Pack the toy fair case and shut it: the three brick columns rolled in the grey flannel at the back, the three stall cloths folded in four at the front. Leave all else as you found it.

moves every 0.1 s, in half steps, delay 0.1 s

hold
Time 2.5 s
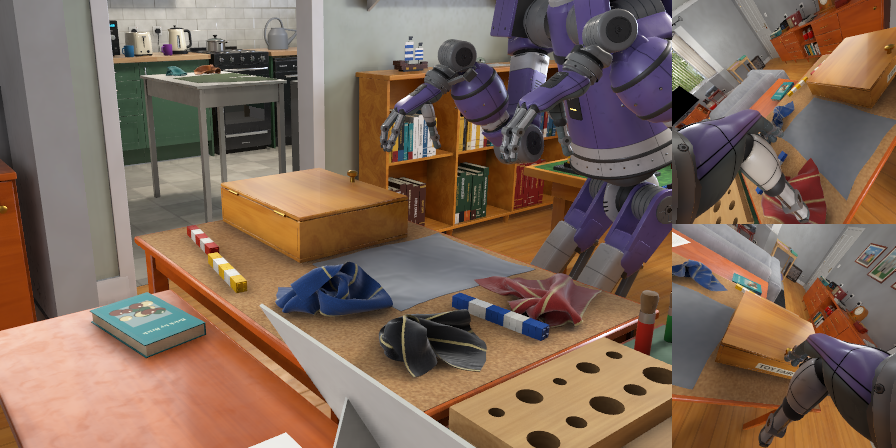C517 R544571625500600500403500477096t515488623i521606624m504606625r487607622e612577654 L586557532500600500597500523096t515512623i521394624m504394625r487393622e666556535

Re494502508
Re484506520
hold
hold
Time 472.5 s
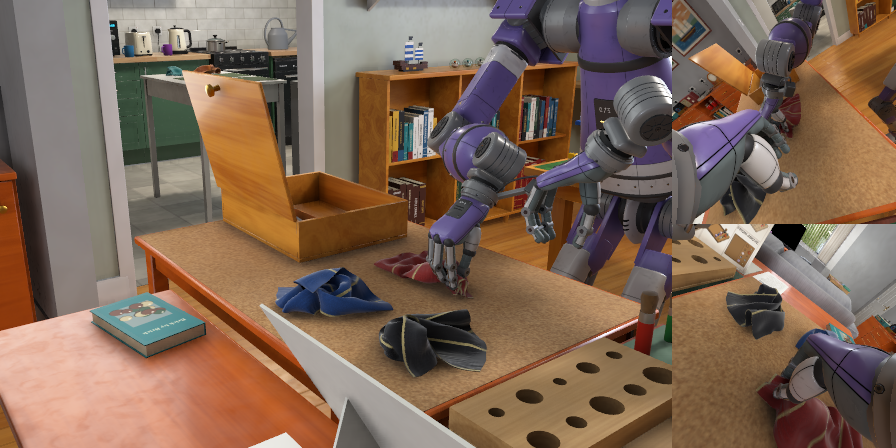C517 R550609513500600500417500444000t516539626i518555626m502549626r487547622e564565603 L584579485500600500569500428031t515476625i521430625m504430625r487430622e668545481

hold
R502502501t503532485
R503502502t501520491i502489495m502498497r500507501
R503502502t499496498i503509500m502515500r499518501
R503504502t499479499i503521499m501523500r499524501
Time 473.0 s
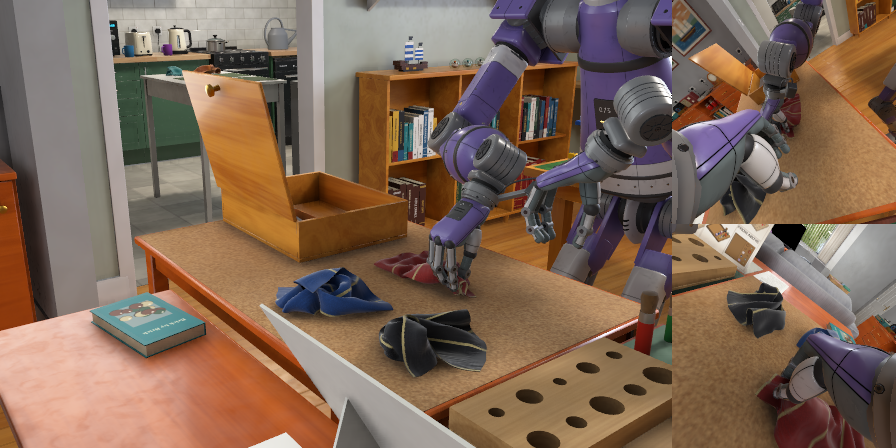C517 R550609513500600500417500444000t517539625i519555626m502551626r487551622e564565603 L584579485500600500569500428031t515476625i521430625m504430625r487430622e668545481

Rt498475499i502522499m501523499r500523500
R503500502t499478500i501518499m501516499r501514499
Rt500491500i500507499m501509499r501508499
R503500502t500498500i500501500
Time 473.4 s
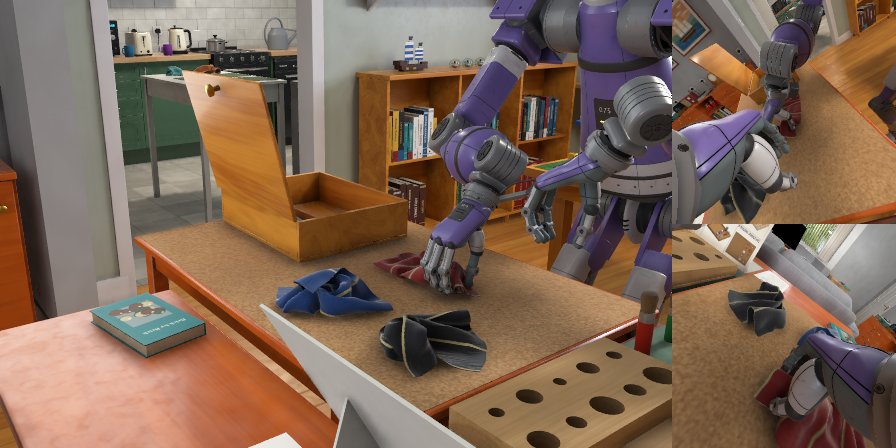C517 R551609514500600500417500444046t515516624i521578625m504575625r487576622e565565603 L584579485500600500569500428031t515476625i521430625m504430625r487430622e668545481

Rm500501500
R503502502t500501500
hold
R503500502
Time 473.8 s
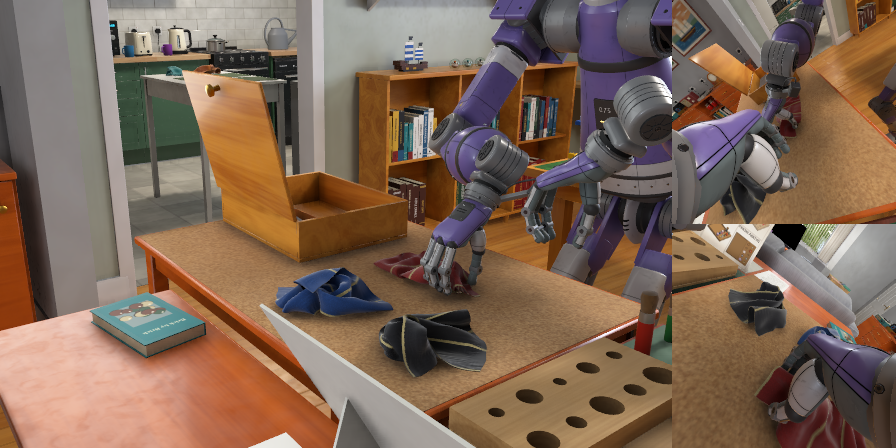C517 R552610514500600500417500444047t515515624i521578625m504578625r487578622e565566604 L583579485500600500569500428031t515476625i521430625m504430625r487430622e668545481

hold
hold
hold
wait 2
R500484500
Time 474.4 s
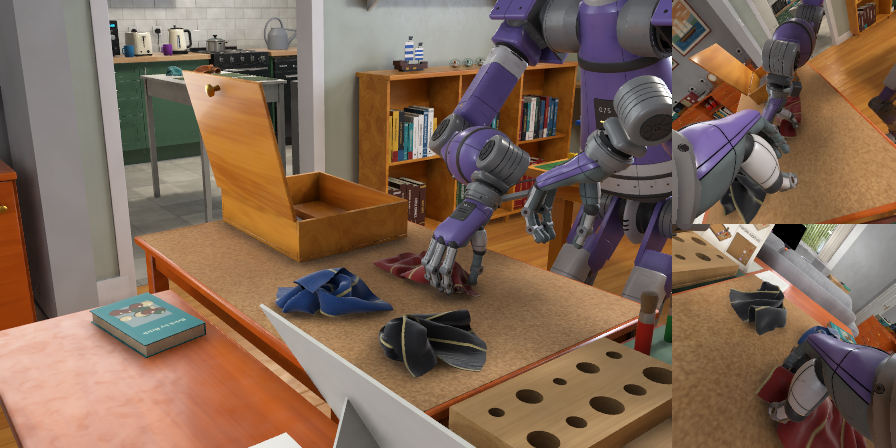C517 R552610514500600500417500444047t515516624i521577625m504577625r487578622e565566604 L584579485500600500569500428031t515476625i521430625m504430625r487430622e668545481

R499466502
R497450505500496500500
R495442511500492500500e476482508
R492446519500486500500e469482521
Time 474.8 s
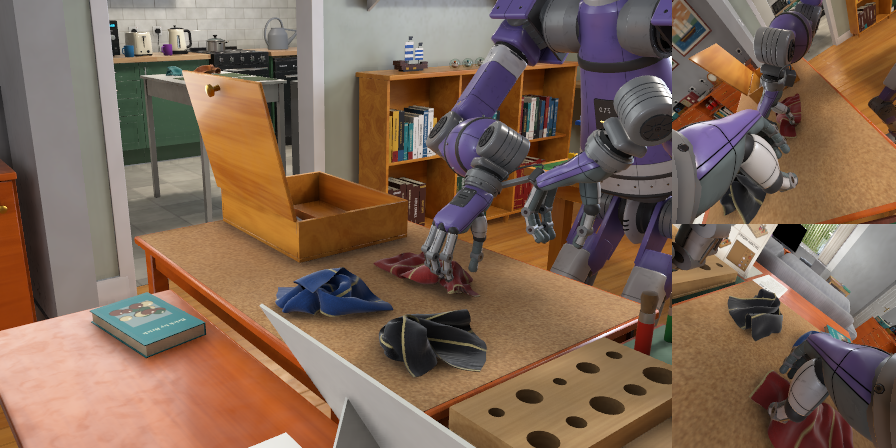C517 R551601516500600500418500442047t515516624i521577625m504577625r487578622e562564605 L584579485500600500569500428031t515476625i521430625m504430625r487430622e668545481

R491458528500480500500e468486534
R489472538500472500500
R486478543500468500500
R486480546500466500500
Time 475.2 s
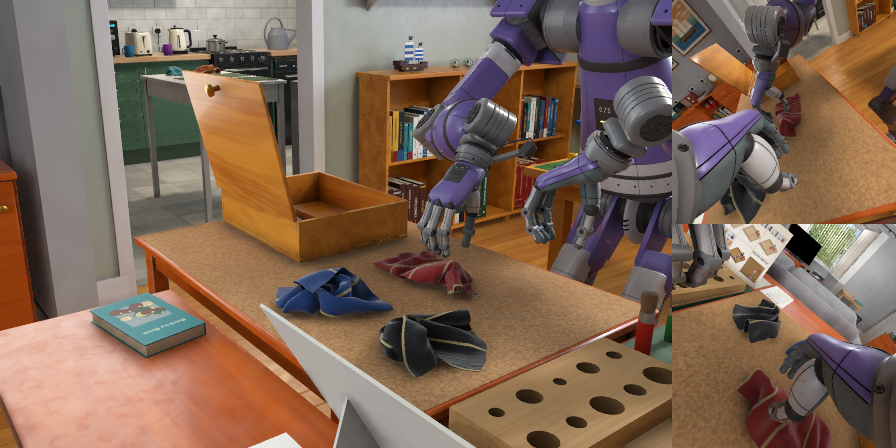C517 R549593523500600500430500428047t515516624i521577625m504577625r487578622e555561614 L584579485500600500569500428031t515476625i521430625m504430625r487430622e668545481

R489482545500466500500
R487482544500466500500
R486482546501466498500
R486482546501466498500
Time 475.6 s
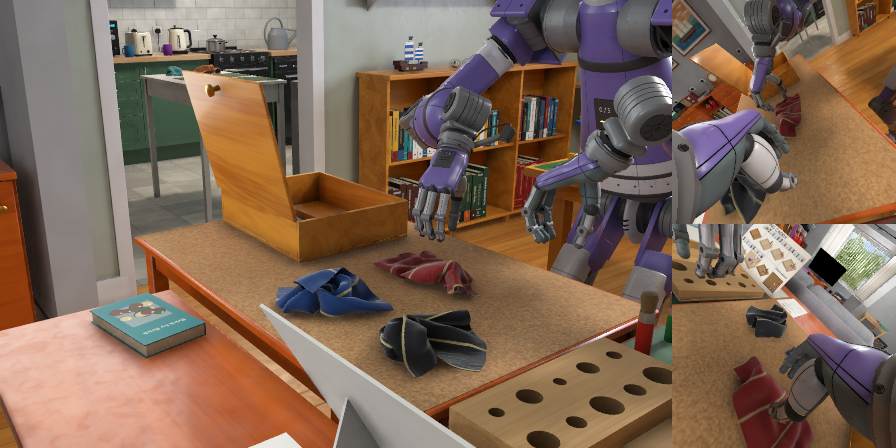C517 R547590532500600500450500413047t515516624i521577625m504577625r487578622e549557627 L584579485500600500569500428031t515476625i521430625m504430625r487430622e668545481

R487482544500466500500
R486480546500466500500
R487482544500466500500
R487486544501466498500
